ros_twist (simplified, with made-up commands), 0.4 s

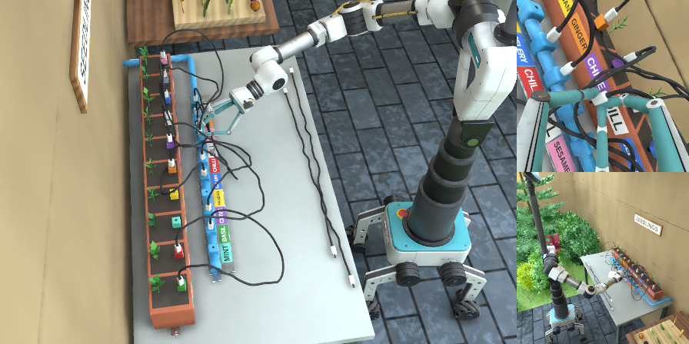R 835 -27 902, 80 47 -36, 59 -69 42, 10, tips 0 -12 198, -6 8 193, -11 5 197. Base. Camera 653 1244 2294, 0 -62 -78, -100 0 0

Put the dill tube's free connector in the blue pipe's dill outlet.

twist: {linear: {x: 0.019, y: -0.013, z: -0.030}, angular: {x: 0.03, y: 0.02, z: 0.03}}
gripper: {position: 0.044}
thumb: {thumb_x: 0.000, thumb_y: 0.000, thumb_z: 0.000}
index: {index_x: 0.000, index_y: 0.000, index_z: 0.000}
middle: {middle_x: 0.000, middle_y: 0.000, middle_z: 0.000}
cmd_vel: {linear: {x: 0.000, y: 0.000}, angular: {z: 0.000}}
